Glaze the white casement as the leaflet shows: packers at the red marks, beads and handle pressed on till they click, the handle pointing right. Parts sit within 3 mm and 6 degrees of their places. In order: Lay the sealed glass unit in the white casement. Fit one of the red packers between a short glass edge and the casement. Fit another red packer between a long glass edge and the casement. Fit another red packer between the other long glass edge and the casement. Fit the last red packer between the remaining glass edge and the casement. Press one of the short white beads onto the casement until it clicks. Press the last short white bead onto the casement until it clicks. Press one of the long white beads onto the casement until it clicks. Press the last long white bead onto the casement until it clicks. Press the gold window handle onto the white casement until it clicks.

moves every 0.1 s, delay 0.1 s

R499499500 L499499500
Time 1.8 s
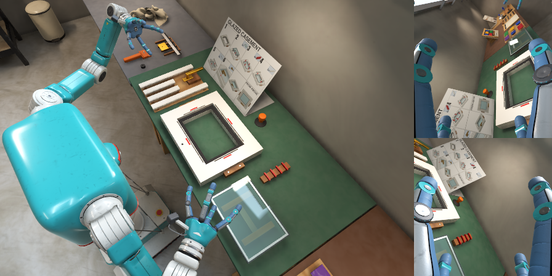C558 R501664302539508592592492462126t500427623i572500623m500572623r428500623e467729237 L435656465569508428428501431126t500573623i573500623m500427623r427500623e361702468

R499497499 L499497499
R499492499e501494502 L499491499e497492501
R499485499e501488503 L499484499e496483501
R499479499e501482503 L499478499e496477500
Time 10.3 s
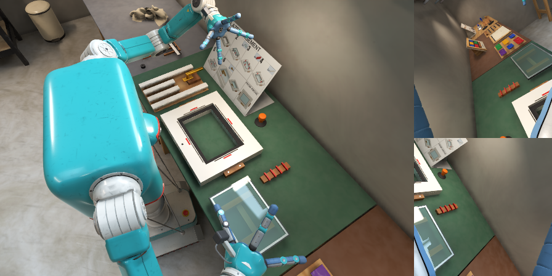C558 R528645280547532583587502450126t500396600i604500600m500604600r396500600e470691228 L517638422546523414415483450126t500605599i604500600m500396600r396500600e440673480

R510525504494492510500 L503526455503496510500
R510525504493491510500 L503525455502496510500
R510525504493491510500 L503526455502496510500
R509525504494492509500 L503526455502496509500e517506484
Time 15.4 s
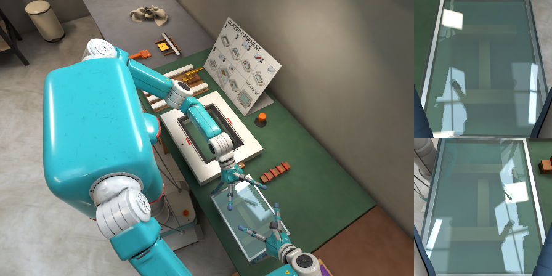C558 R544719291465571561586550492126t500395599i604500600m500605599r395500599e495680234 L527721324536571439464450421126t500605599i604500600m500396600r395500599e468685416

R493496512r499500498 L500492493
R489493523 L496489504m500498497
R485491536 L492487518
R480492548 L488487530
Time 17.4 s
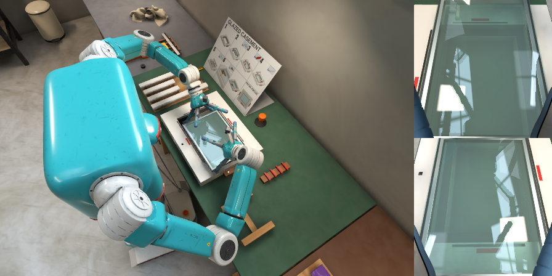C558 R512717379464571561586550492126t500395599i604500600m500605599r395500598e506696281 L494718412535571439464450421126t500605599i604500600m500395599r395500599e418673488

R480495539 L492494522
R486495525 L497494508
R490495514
Rr500500501 Lm500498497
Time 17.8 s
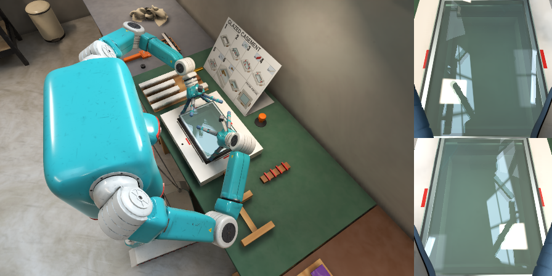C558 R509717388465571561586550492126t500395599i604500600m500605598r395500598e506696288 L491718420535571438464449422126t500605599i604500600m500395599r395500599e412669491

hold
L502495491
R492497508 L502498490
R492500507504499501500r499500499 L501501489497498498500
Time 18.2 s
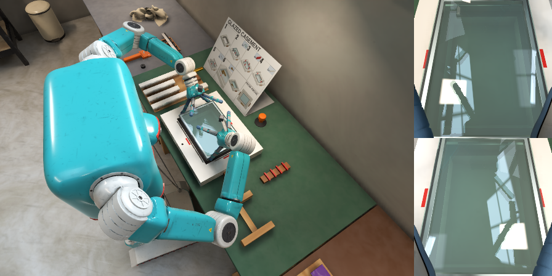C558 R509718388464571561586550492126t500395599i604500600m500605598r396500600e506696288 L491718420535571438464450422126t500605599i604500600m500395598r395500599e412669491

R492502507 L502502489
R492503508r499500498 L502502490
R492501508 L503501490
R492498508e493506505 L503498491
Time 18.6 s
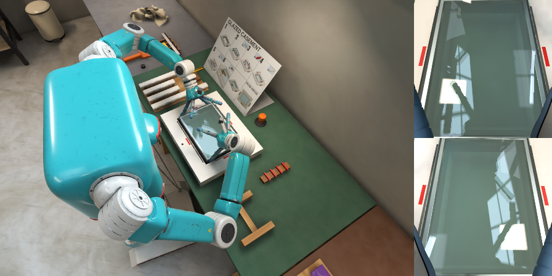C558 R508721388464571561586550493126t500395599i604500600m500605598r395500598e505697288 L490721419535571439464450421126t500605599i604500600m500395598r395500599e412671490

R493496506m500500501 L503495492
R494495504 L501494495m500499499
R499495496 L497494503
R503494489 L493493510
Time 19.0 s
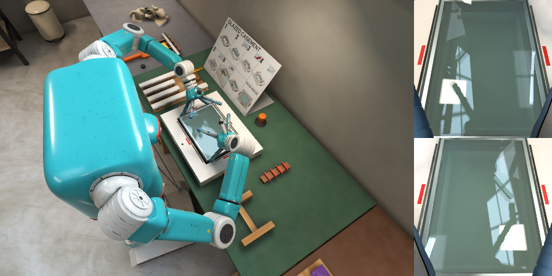C558 R509720387463569562586551494126t500395599i604500600m500603601r396500600e504698287 L490721420536569438464449422126t500605599i604500600m500396600r396500600e410670491

R506490487m500502497 L491491512m500498497
R506485489r498500498 L493486510m500498498
R503479494 L496480505
R500477498m500502498 L498477501
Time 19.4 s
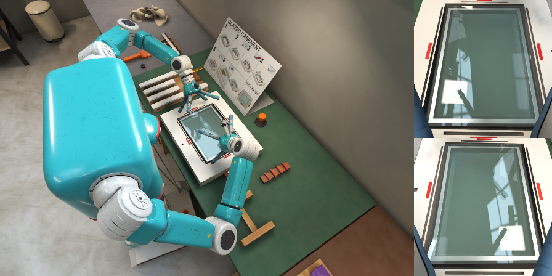C558 R511715383463568563586551495126t500395599i604500600m500603602r396500601e506696283 L487715424537568437464448422126t500605599i604500600m500396601r396500600e406665493

R499484499 L499484500
hold
hold
hold
